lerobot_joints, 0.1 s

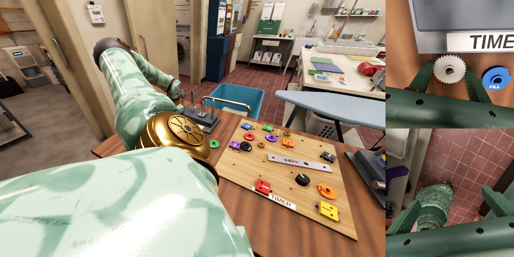R joints 115 60 -95 114 -118 116 -165, 444 -281 175, 0 0 -100, 0 -100 0, 110. L joints 67 125 -103 86 -81 63 -30, 74 715 17, 0 0 -100, 61 -79 0, 56. Torso joints 289. Base. Head 83 38. Camera 96 86 476, 9 78 -62, 99 -12 0
{"right_j1.pos": 115.0, "right_j2.pos": 60.0, "right_j3.pos": -94.9, "right_j4.pos": 114.2, "right_j5.pos": -118.1, "right_j6.pos": 116.3, "right_j7.pos": -164.5, "right_grip.pos": 100, "left_j1.pos": 66.7, "left_j2.pos": 125.2, "left_j3.pos": -103.2, "left_j4.pos": 85.8, "left_j5.pos": -80.8, "left_j6.pos": 62.6, "left_j7.pos": -29.8, "left_grip.pos": 51, "t1.pos": 288.6, "forward.pos": 0.0, "left.pos": 0.0, "turn_left.pos": 0.0, "pan.pos": 83.2, "tilt.pos": 38.4}

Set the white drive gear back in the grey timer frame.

{"right_j1.pos": 115.0, "right_j2.pos": 59.9, "right_j3.pos": -94.9, "right_j4.pos": 114.2, "right_j5.pos": -118.2, "right_j6.pos": 116.3, "right_j7.pos": -164.5, "right_grip.pos": 100, "left_j1.pos": 66.7, "left_j2.pos": 125.1, "left_j3.pos": -103.2, "left_j4.pos": 85.6, "left_j5.pos": -80.8, "left_j6.pos": 62.6, "left_j7.pos": -30.8, "left_grip.pos": 61, "t1.pos": 288.6, "forward.pos": -0.1, "left.pos": 0.0, "turn_left.pos": 0.0, "pan.pos": 83.1, "tilt.pos": 38.4}
